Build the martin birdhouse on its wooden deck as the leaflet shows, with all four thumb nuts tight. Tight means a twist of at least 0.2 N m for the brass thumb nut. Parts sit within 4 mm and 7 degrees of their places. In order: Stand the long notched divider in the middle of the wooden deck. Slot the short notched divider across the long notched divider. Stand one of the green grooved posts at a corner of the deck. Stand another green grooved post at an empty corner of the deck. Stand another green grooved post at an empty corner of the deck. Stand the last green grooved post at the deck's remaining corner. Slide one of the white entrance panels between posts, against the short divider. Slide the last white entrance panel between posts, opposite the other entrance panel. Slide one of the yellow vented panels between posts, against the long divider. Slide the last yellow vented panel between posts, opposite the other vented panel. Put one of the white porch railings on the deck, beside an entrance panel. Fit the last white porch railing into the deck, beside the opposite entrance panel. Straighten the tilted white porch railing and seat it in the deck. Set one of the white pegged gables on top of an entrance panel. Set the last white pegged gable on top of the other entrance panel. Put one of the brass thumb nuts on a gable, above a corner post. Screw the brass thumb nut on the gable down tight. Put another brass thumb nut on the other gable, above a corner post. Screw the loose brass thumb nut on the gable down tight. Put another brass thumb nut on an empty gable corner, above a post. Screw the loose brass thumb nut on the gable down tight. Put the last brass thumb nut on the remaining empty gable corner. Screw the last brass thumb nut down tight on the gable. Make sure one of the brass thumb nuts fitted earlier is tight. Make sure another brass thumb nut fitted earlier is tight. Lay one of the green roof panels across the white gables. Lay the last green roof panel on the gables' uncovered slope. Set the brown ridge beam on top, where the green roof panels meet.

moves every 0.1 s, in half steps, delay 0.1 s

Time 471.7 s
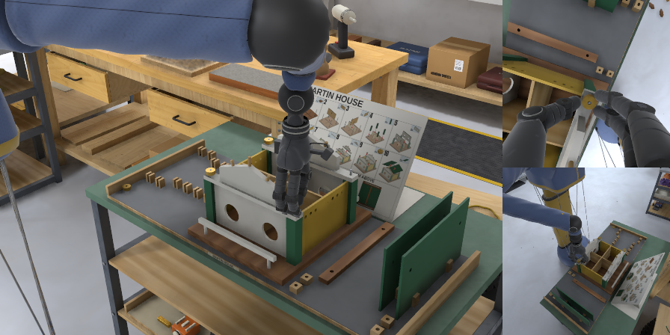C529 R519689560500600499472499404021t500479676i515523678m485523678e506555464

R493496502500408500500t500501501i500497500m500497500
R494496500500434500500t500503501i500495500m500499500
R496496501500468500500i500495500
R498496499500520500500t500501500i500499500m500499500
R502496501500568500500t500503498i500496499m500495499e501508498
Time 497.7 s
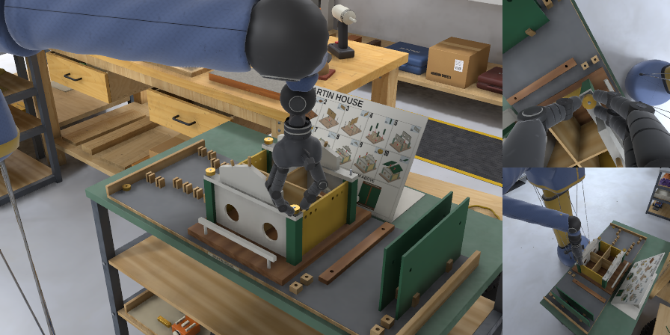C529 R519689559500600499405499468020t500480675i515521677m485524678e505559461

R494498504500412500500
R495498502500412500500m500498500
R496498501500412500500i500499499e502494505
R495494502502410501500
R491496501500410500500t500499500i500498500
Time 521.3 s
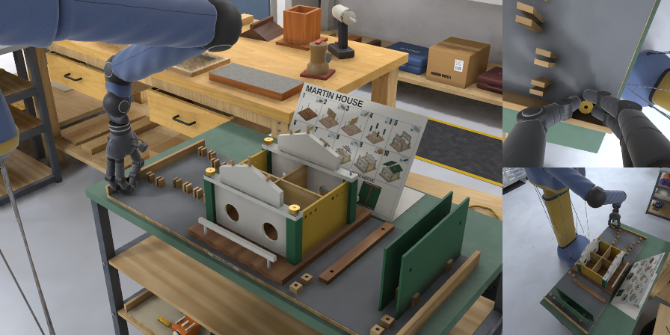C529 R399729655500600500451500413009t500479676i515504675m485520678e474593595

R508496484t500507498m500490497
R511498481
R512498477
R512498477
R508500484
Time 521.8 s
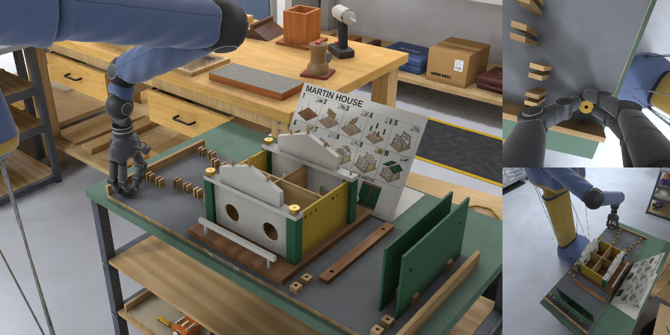C529 R403729650500600500451500413009t500480676i515504675m485520679e478593591

R503500491
R499500496
Rt500505499i500499500m500493498
R498500499t500502499i500499500m500497499
Rt500499500i500501500m500501500
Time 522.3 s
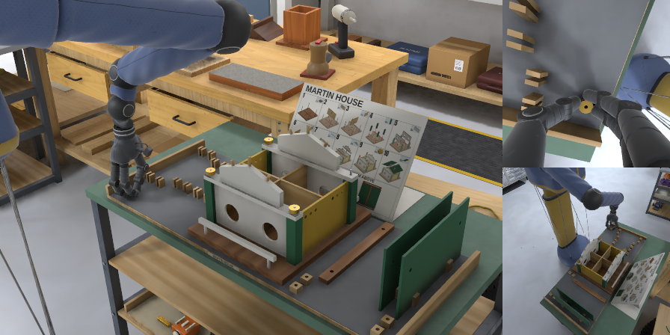C529 R403729648500600500451500413010t500479676i515503675m485520678e479593590

Rt500498500i500503500m500502500
Rt500498500i500504500m500503500
hold
Rt500496500i500504500m500504500
Rt500494500i500514501m500505500
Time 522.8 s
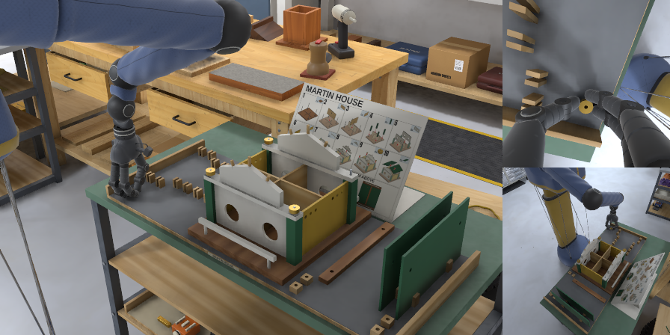C529 R403729648500600500451500413015t500477676i515507675m485522678e479593589

Rt500493500i500515502m500506500
Rt500493501i500513503
Rt500493501i500509502m500505501
Rt500494501m500504501
R497496501t500499500i500503500m500501500e499492504
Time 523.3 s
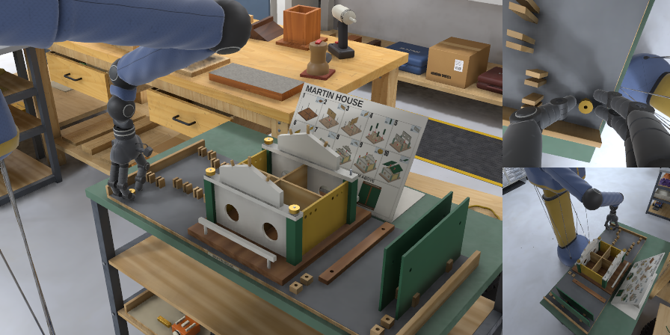C529 R403729648500600500451500413034t500469676i515523678m485527678e479593590

R498486499t500506499i500498499m500496499
R497474501t500511498i500494498m500493498
R498472499t500510498i500493498m500492498
R498476499t500498501i500502501m500501501
R496486499t500496502i500506502
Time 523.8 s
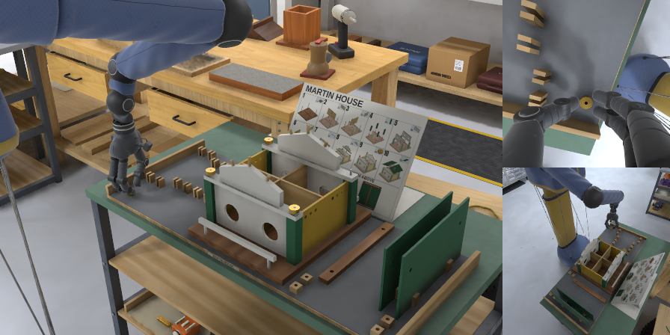C529 R403724648500600500451500413020t500477675i515519676m485522677e480588590

R497494501
hold
Ri500501500
R498496499
R498488499
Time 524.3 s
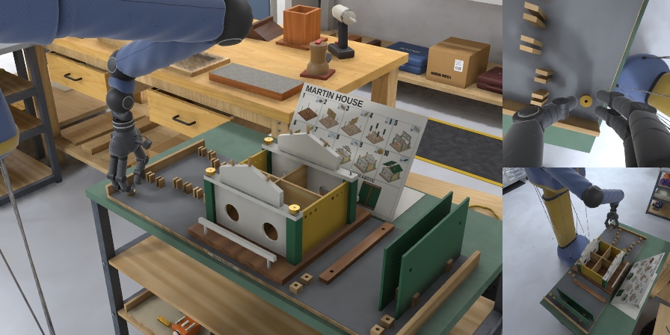C529 R403724648500600500451500413030t500473677i515525678m485526678e480588590

R497478501
R493472508500496500500
R491476514498492499500
R492498510
R494522504
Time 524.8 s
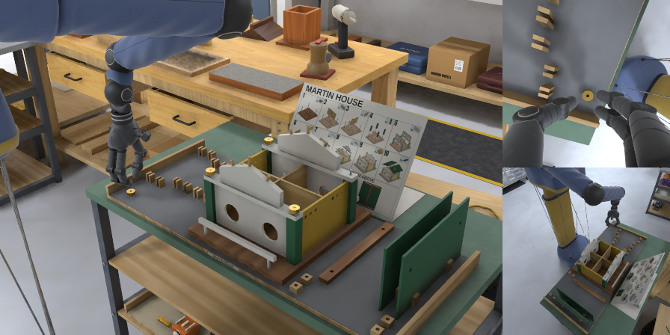C529 R403719650500600499454499411030t500473677i515525678m485526678e479585592

R496526499
R496516499
R498506499
R498502499
R497500501
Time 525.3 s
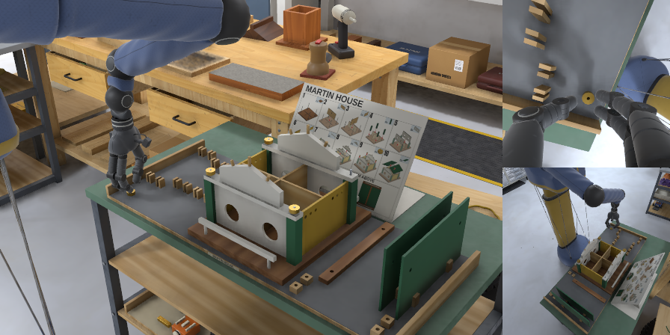C529 R402724650500600499454499411030t500473677i515525678m485526678e479588592

hold
hold
hold
R498510499
R497520501
R496524501
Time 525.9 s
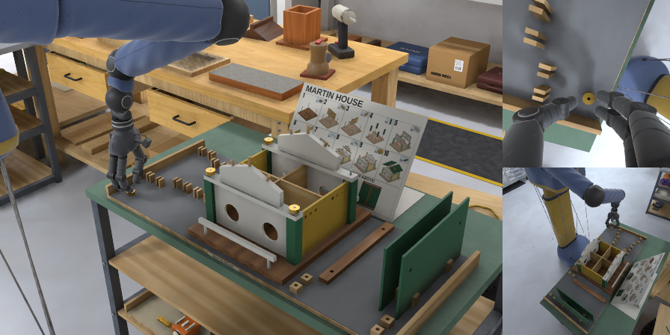C529 R402726650500600499454499411030t500473677i515525678m485526678e478590592

R496520499
R498512499
hold
hold
Rt500504500i500496500m500496500
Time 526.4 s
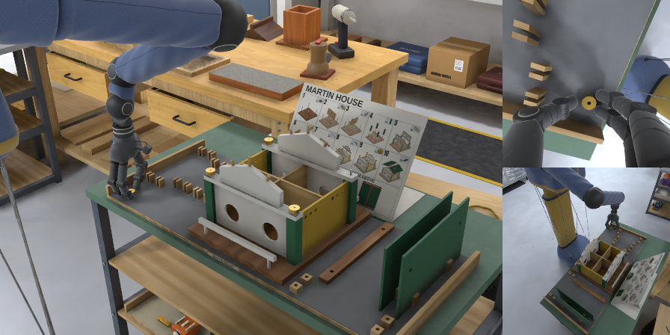C529 R402729650500600499454500411029t500474676i515525678m485526678e477592592

Ri500495500m500495500
Rt500505500i500495500m500495500
R496500499500500500500t500505500i500495500m500495500
Rt500505500i500495500m500495500
Rt500506500i500495500m500495500
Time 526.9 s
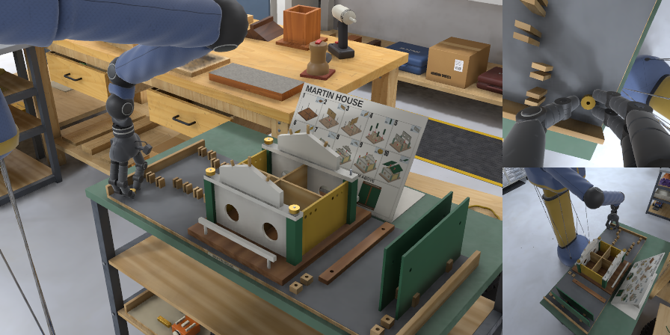C529 R402729651501600500454500411019t500477677i515519678m485519678e478592592

Rt500506500i500495500m500495500
Rt500502499i500499499m500499499
Rt500507497i500496498m500496498
Rt500513494i500492496m500492496
Rt500517493i500489496m500489496
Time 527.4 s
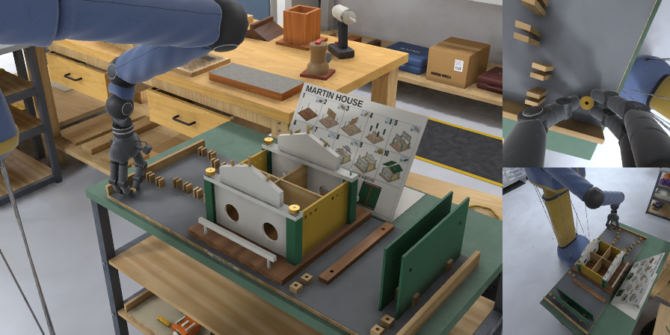C529 R402729650501600500454500411014t500479676i515516678m485517678e478592592

hold
Rt500514495m500489496
hold
hold
R497486501
R500468500
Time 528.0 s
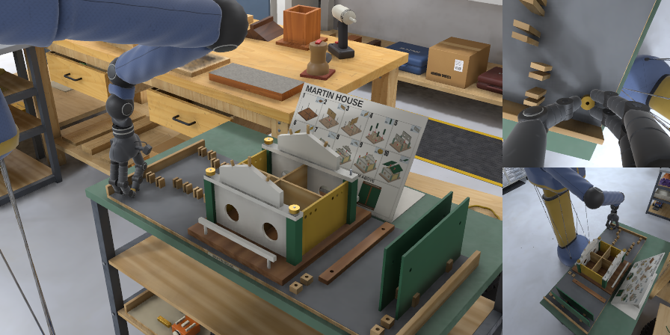C529 R402729650500600500454500411013t500480676i515516678m485517678e478592592

R507442498e516456497
R518426492500498500500
R548428485500492500500
R575440476498490499500
R587446471498490499500
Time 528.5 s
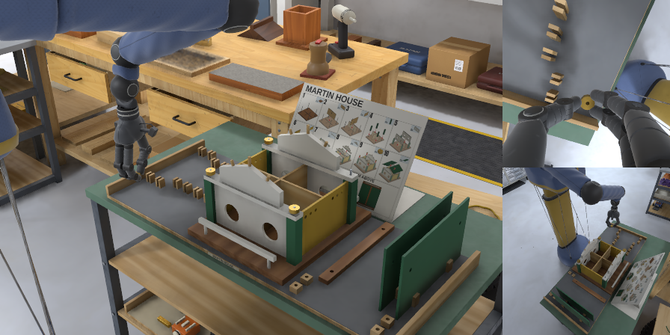C529 R413712647501600500458500409013t500480676i515516678m485517678e487577585

R588450472500488500500
R588452472500488500500e548444430
R587452471498488499500
R588450474498488499500
R588452472498488499500
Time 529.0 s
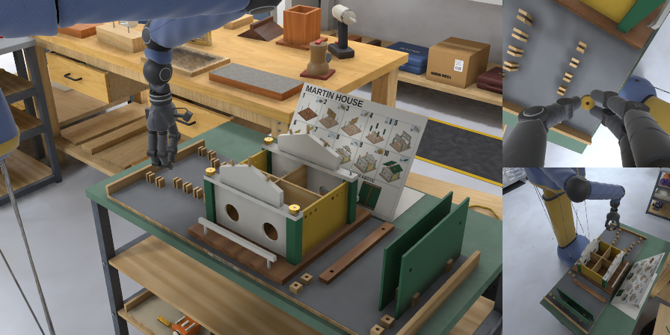C529 R438698639501600500469500405013t500480676i515516678m485517678e499562566

R589454470500488500500
R589452470500488500500
R591452471498488499500e525452430
R588454472498488499500e518456438
R588456472498488499500e516464436
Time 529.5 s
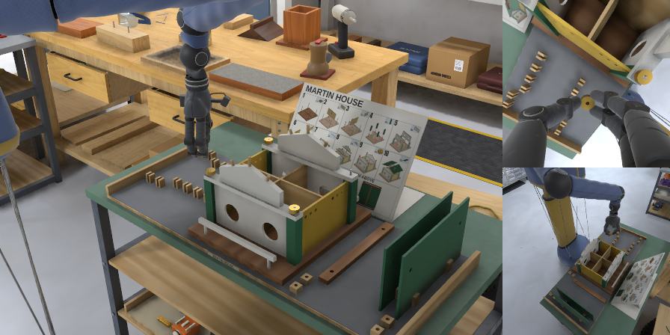C529 R464686631501600500481500402013t500480676i515516678m485517678e507550545

R589456470500488500500e516466431
R593456472501488498500
R593460472499486497500
R591464471498486499500
R593462472500488500500
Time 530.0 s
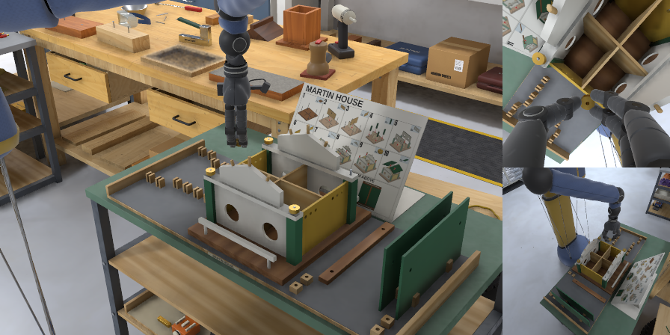C529 R490675623501600499493499400013t500480676i515516678m485517678e510541528

R594462470501488498500
R592462469499486497500e500472458
R594462470499486497500e499476468
R594464470498488499500e499480466
R594468470500488500500
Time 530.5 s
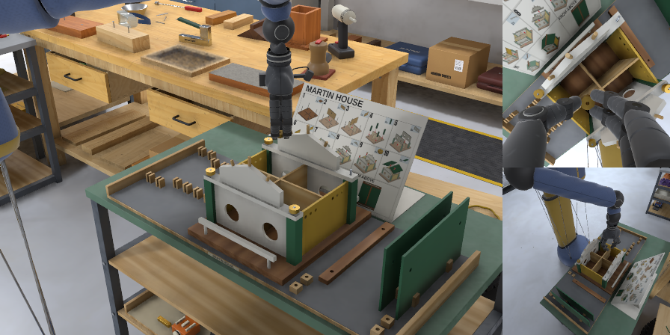C529 R517666614501600500506499400013t500480676i515516678m485517678e511534515

R595476470498486499500
R596486468499486497500
R598494469501486498500
R599504467501488498500
R594514470499488497500e505532504
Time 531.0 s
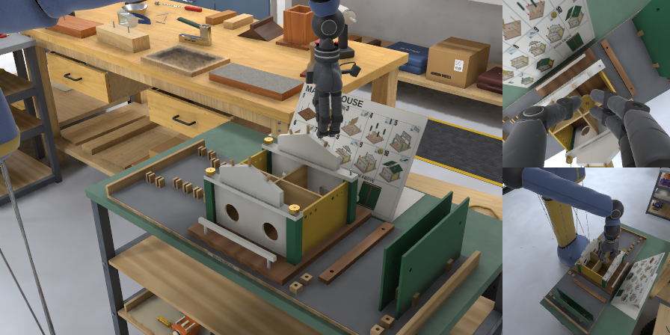C529 R545663605500600500519500402013t500480676i515516678m485517678e511534510

R569542478499490497500e507550511
R543570486501494498500
R517574493
R501562498
R494540500
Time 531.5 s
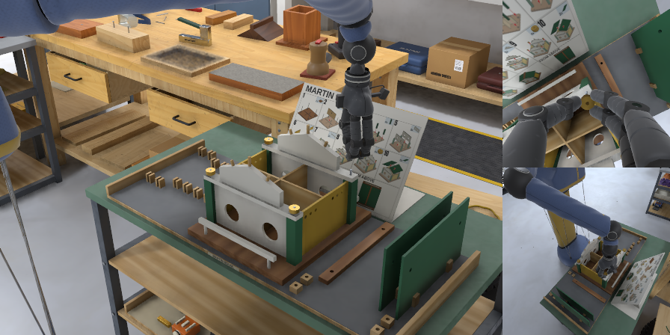C529 R557680602500600499524499403013t500480676i515516678m485517678e512545513

R494522500
R496508501
R496504501
hold
R496498499
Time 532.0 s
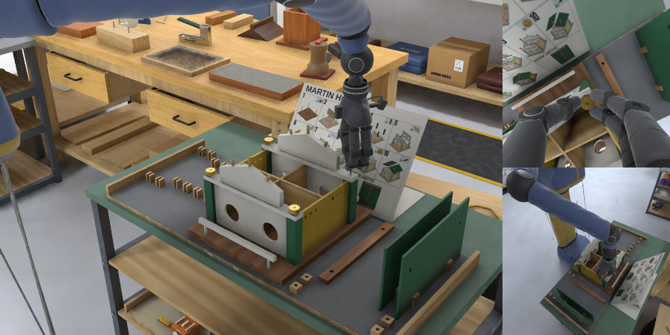C529 R557684602501600500524499403013t500480676i515516678m485517678e512547514

hold
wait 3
R496496501
Rt500513496i500489496m500488496
R496494501
hold
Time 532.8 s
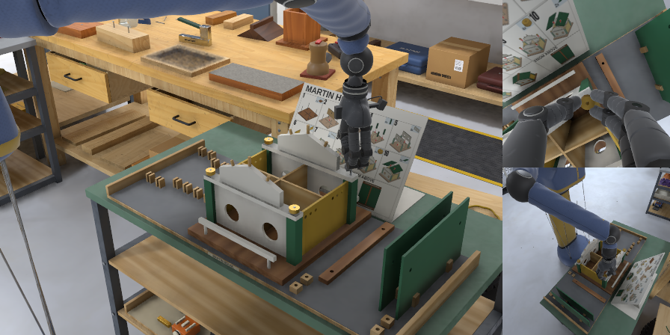C529 R557683602501600500524499403013t500480677i515516678m485517678e512547513

hold
hold
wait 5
R496500501
R496504501
R496504501
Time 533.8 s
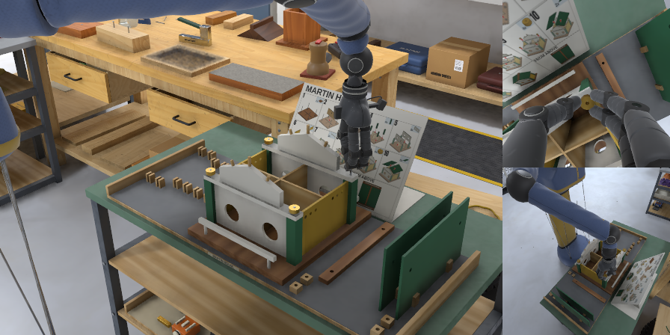C529 R556684602501600500524499403013t500480677i515516678m485516678e512548514

R496502501
R496502501
R496502499
hold
hold
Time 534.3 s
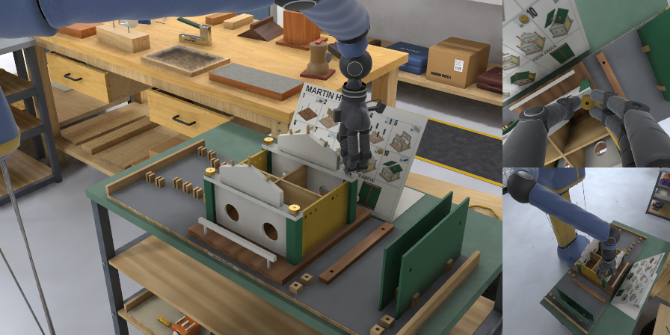C529 R556686602501600500524499403013t500480677i515516678m485516678e512549514

hold
R497500501
R497506501498500499500
R497508501
R498506499498508499500
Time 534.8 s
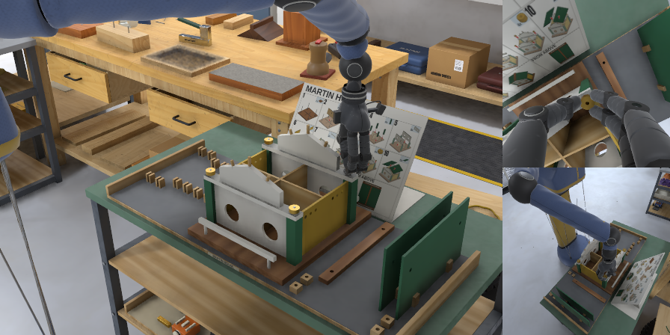C529 R556687602501600499524499403013t500480677i515516678m485516678e512550515

R498502499498546499500
R498498499498584499500
R499498497498600499500
R499498497500604500500e503534499
R499498497500602500500
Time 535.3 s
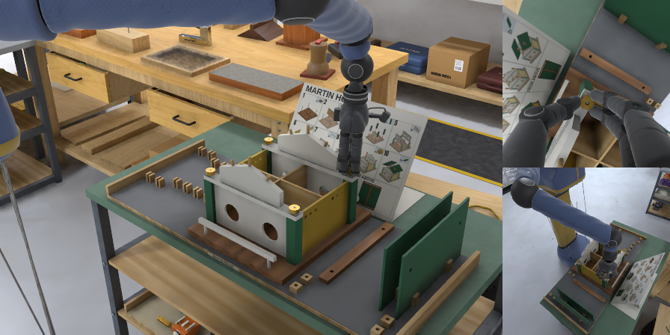C529 R557688602499600498453498412013t500480677i515515678m485517678e512556514

R497498497498598499500
R497498497498598499500
R497498497498596499500
R496498499500564500500
R496498499500524500500
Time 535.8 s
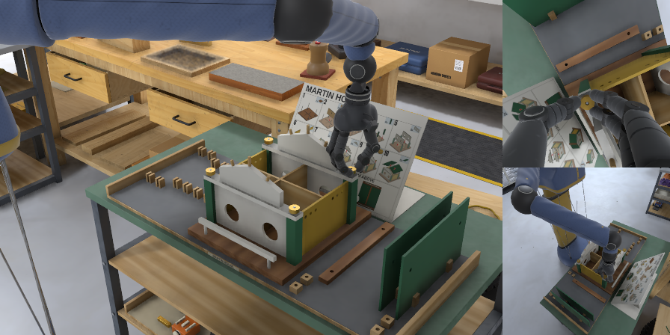C529 R557688602498600499403498477013t500480677i515515677m485516678e512564510

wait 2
Rt500508497i500494498m500493497
Rt500501500i500499500m500499500
Rt500499500i500501500m500501500
Rt500498500i500503500m500502500
Rt500497500i500504500m500504500
Rt500496500i500504500m500504500
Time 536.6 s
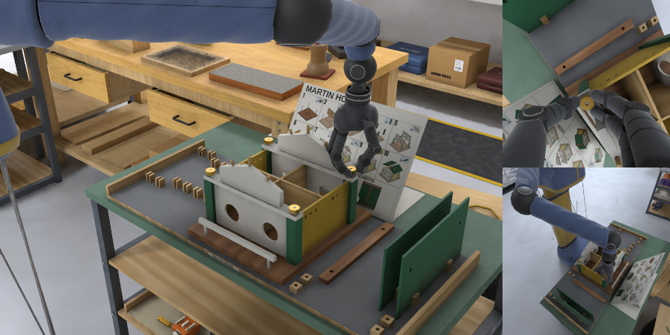C529 R557688601498600499402497479018t500477677i515518678m485519678e512564510

Ri500503500m500504500
Rt500499500i500503500
Ri500503500
Rt500501499
R497496501501484498500e500494511
R499496504501446496500
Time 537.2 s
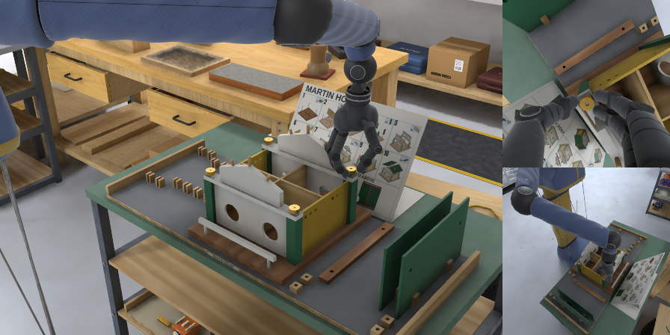C529 R557688601498600499403498477025t500475677i515523678m485523678e512563511

R498494506501414496500
R496494505503402499500
R495496502500400500500e501476522
R493498502500400500500
R494494504500400500500
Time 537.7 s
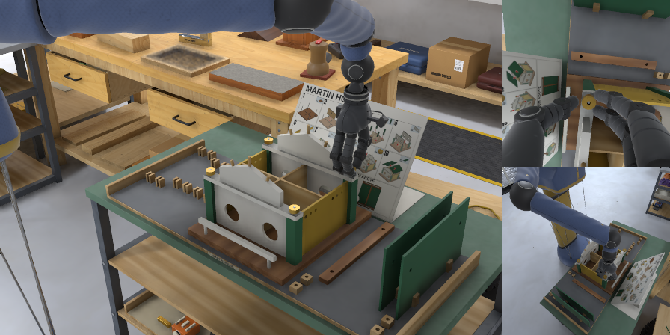C529 R557688603500600499453499412025t500475676i515523678m485523678e512555513

R494496500500400500500
R494496500500414500500t500504500i500496500m500495500
R494496498500448500500m500499500
R496494501500496500500t500504500i500495500
R498496499500552500500t500499500i500499500m500499500e501518503
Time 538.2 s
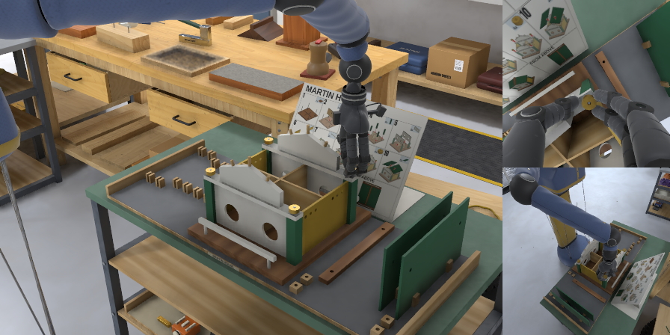C529 R556688603501600499520499402020t500478676i515521678m485521678e512551515

R500498500500588500500t500503499i500497499m500495499
R500498500500600500500t500508497i500493497m500491497
R501496498501600498500t500513495i500490496m500488496
R501496498501600498500e499528496
R499496497500600500500t500507497i500494498m500493498
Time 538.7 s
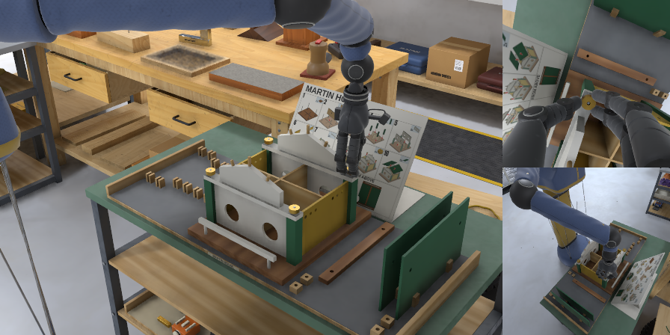C529 R557688602501600499441500419014t500482675i515518677m485519678e512558512

R499496497500598500500t500502500i500499500m500498500
R497496497500584500500t500498500i500502500m500501500
R496496499500514500500t500497500i500503500m500503500
R497498503500438500500i500503500
R496496505500404500500e501478526
